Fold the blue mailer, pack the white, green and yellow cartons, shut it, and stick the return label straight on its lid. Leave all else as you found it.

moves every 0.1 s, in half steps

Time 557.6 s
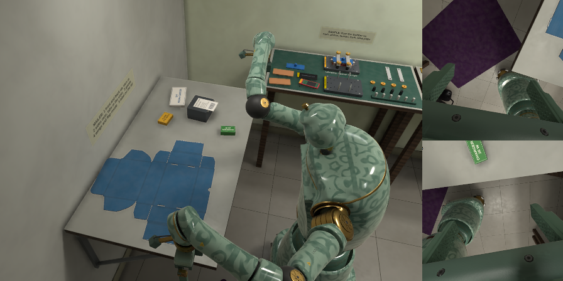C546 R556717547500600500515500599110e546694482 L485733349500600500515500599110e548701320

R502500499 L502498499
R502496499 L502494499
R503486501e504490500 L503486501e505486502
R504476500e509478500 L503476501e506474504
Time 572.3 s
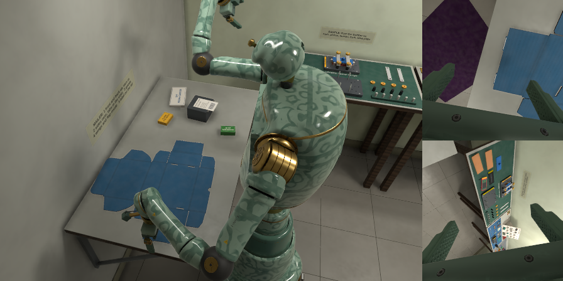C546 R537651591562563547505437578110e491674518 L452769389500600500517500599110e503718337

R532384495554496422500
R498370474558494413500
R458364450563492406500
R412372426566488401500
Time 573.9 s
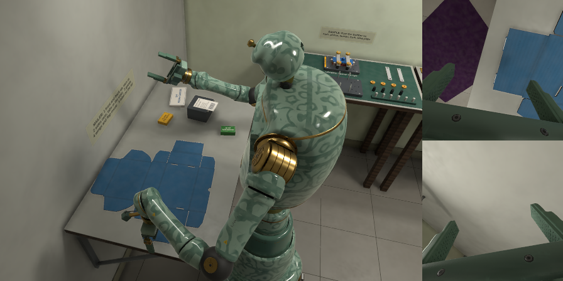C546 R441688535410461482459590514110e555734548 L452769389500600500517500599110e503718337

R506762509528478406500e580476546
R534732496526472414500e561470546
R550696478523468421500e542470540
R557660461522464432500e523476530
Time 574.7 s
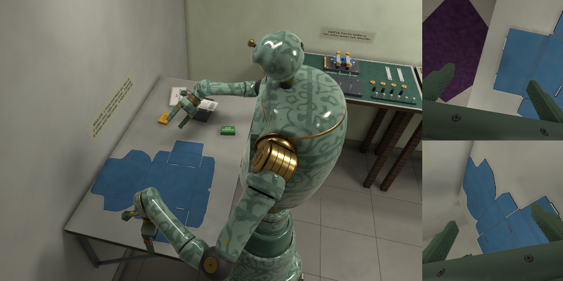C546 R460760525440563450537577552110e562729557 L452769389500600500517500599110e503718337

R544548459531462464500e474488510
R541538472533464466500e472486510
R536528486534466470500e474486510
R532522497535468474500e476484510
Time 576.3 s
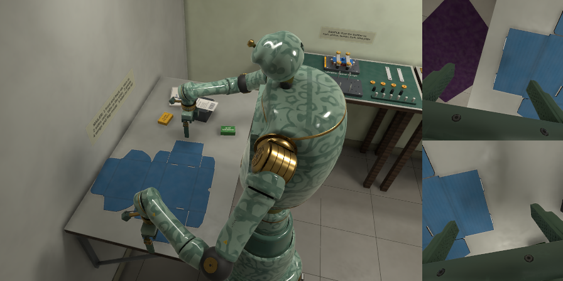C546 R477769531500600500517500599110e540722557 L452769389500600500517500599110e503718337

hold
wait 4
R495504495
hold
hold
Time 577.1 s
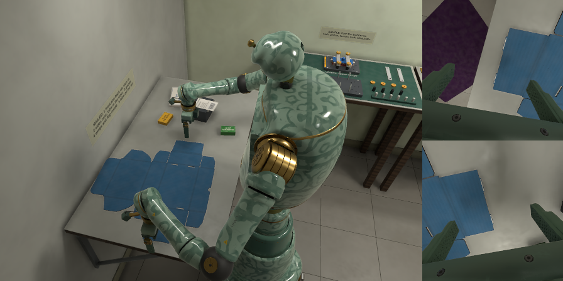C546 R476769531500600500517500599110e540722556 L452769389500600500517500599110e503718337

hold
R498526498500500500460 L497530497500500500460
R498552500502500500460 L495554497500500500460
R500566500502500498460 L495566497500500500460
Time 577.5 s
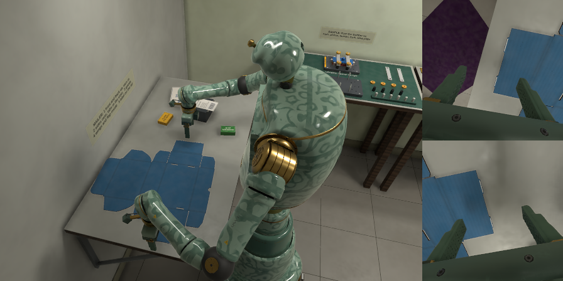C546 R477774531500600500517500599071e541724555 L452774389500600500517500599070e504720338

R498564500500500498460 L495564497500500500460
R498558502500500500460 L497558497500502500460
R498552500500500500468 L498552498500502502463
R500542498 L498542498
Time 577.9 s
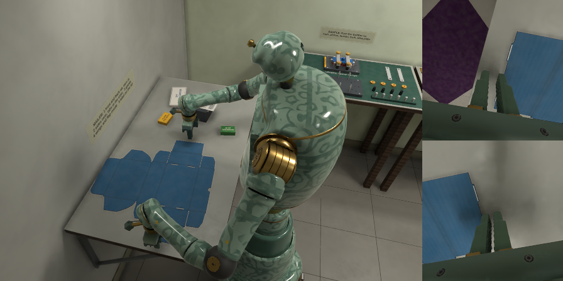C546 R477786532501600500517500599000e542728551 L452785389500600500517500598000e506724341

R500534498 L498536498
R498518498 L495520497
R498514498502500500500
hold
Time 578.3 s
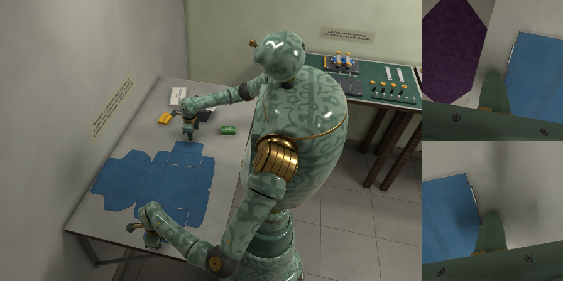C546 R477788532500600501517499599000e542729550 L452788389499600501517500598000e507725342

hold
R499510494 L498512500
R500506492500500498500 L498508502498500498500
R499504486 L500508508
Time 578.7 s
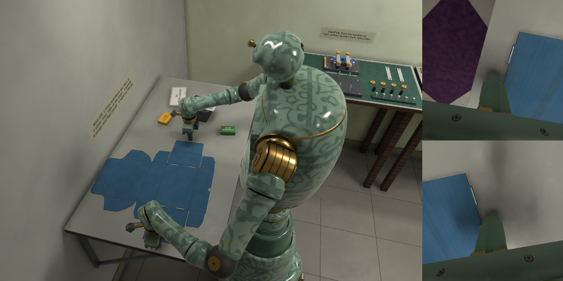C546 R477788532501600501517499599000e542729550 L452788389500600499517501599000e506725342

R498504480 L501508514
R496504480 L502508516502500500500
R495502489 L501506512
R496494493 L497498507
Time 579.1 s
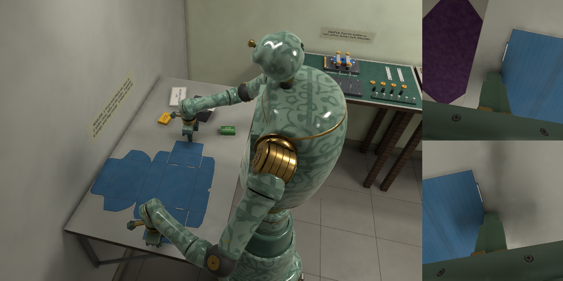C546 R477788530501600501517499599000e542729549 L453788391499600499517501599000e506726343

R497482495 L497486507
R496468491e514492517 L498470509e496496499
R495458485e512490516 L501460512
R492452475 L500456520
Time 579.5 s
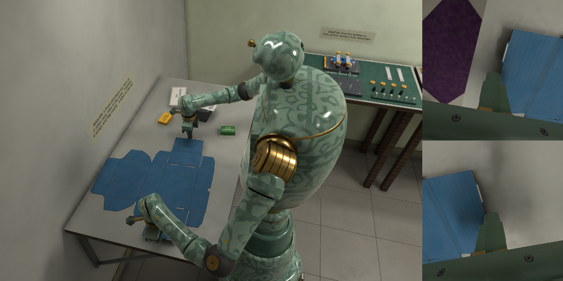C546 R477782529501600502517498599000e541728550 L453782392499600499517501599000e505724342

R490452465 L503456530
R490460455 L503462540
R489468453 L503470542
R494490481 L499494515
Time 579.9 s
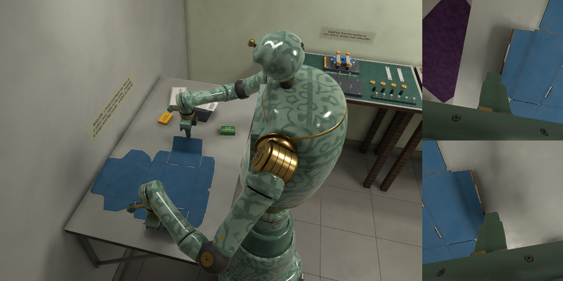C546 R475773522501600502517498599000e536726550 L454772399499600499517501599000e501722343

R499516515 L494520481
R505542542 L492546455
R501552549 L485554450
R470528529 L460528476
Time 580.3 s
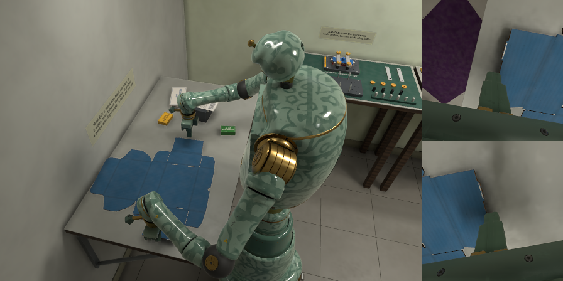C546 R476780530501600501517499599000e540727551 L452780391500600500517500599000e504723341

R431494501 L434496515
R409488469 L424492554e445512574
R408502447 L429504575
R412512436 L435514584
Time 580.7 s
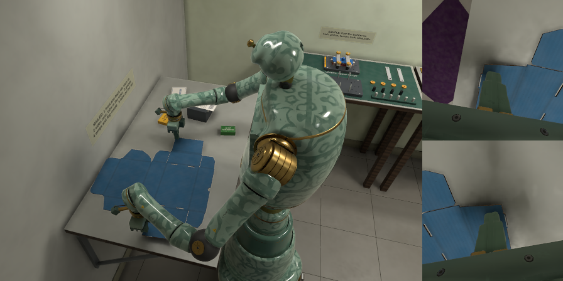C546 R459779524502600500517499599000e527725542 L438778403500600500517500599000e495725354

R416516437 L440518581
R437534457 L453538556
R461550480 L467552528
R482540494 L483542508
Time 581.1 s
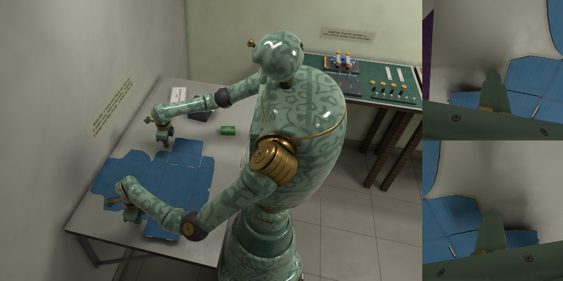C546 R448786517502600500517499599000e515723529 L430785413500600500517500599000e488725370

R491518498
hold
hold
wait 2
R496506499
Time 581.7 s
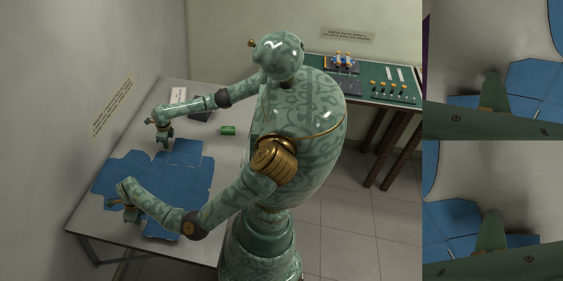C546 R448787517501600501517499599000e515723529 L429786413499600500517500599000e488725370

hold
hold
hold
R491512496 L493512504
R488518494 L492518508
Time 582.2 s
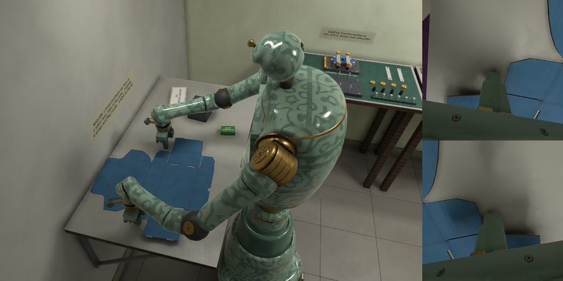C546 R448787517501600501517499599000e514723528 L429786413499600500517500599000e487725371

R490516490 L493516514
R491510486 L495510515
R493508485 L495508513
R493506489 L496506509
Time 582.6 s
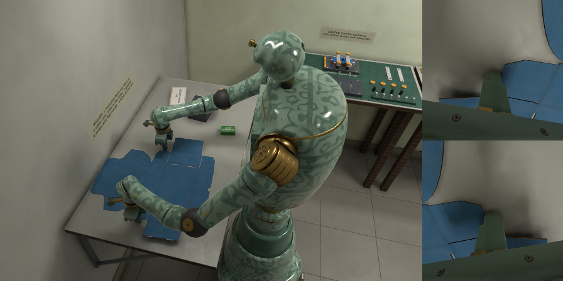C546 R447788515501600501517499599000e513722526 L429787415499600499517501599000e487725373

R494498493 L495498505
R494486493 L495488503
R494472491 L495474505
R493464489 L498466511
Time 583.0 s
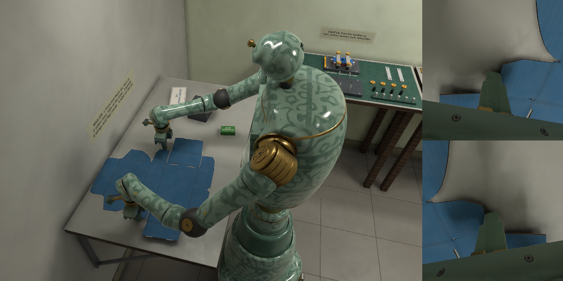C546 R446786514501600501517499599000e513722527 L429785416500600499517501599000e486725373

R492462483 L500462516
R491464477 L499464521
R489466470 L500468527
R489472470 L500476527
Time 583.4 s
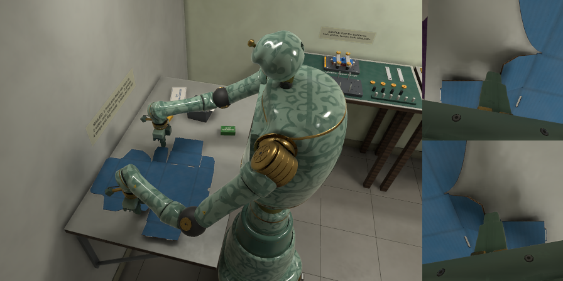C546 R446777511501600501517499599000e512721527 L430776420499600499517501599000e485723373

R493496489 L497496507
R498522517 L494522481
R502540534 L490540463
R502544538 L489546459
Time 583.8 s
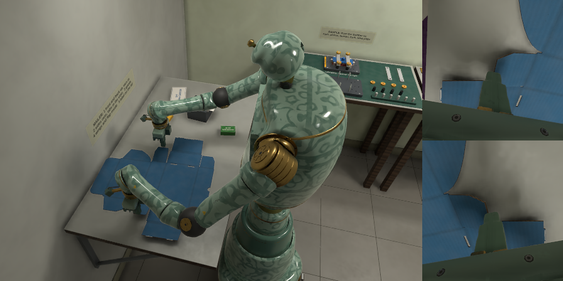C546 R446779513501600501517499599000e513721527 L429778418500600500517501599000e486724372

R502548528 L491548469
R500546516 L494548481
R497532505 L494534491
L495516497
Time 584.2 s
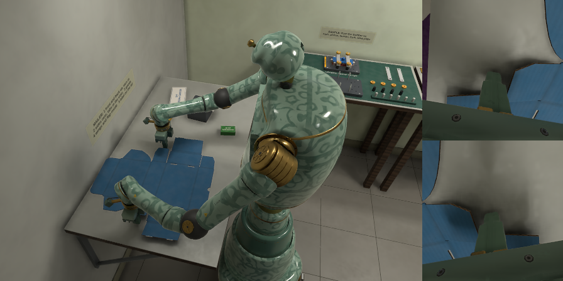C546 R447787517501600500517499599000e514722528 L429786414500600500517500599000e487725371

R496506499
hold
R495506497 L496506501
R493506487 L496508509
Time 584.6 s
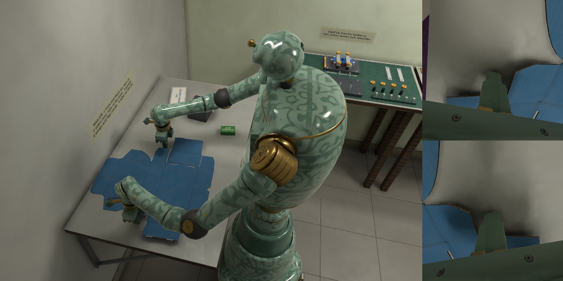C546 R447787517501600501517499599000e514722528 L429786414499600500517500599000e487725372

R493504479 L498506519
R492488475 L499492521
R490472476 L499474521
R490464474 L500464527
